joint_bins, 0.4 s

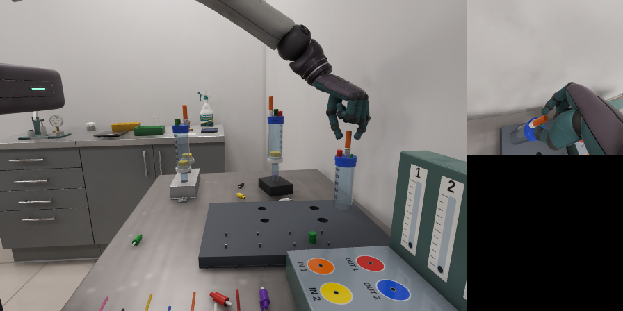R joints -35 71 -8 47 -38 44 83, 729 298 191, 6 -1 -100, 90 -42 6, 12, tips 15 28 124, 15 66 125, 6 44 69, -10 41 61, -22 39 55. Torso joints 882. Base. Camera 594 -337 290, -19 95 -23, 98 19 -3

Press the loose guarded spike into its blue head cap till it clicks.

135 122 139 125 124 136 120 79 128 118 128 129 138 128 128 128 130 128 128 130 128 128 130 127 128 128 128
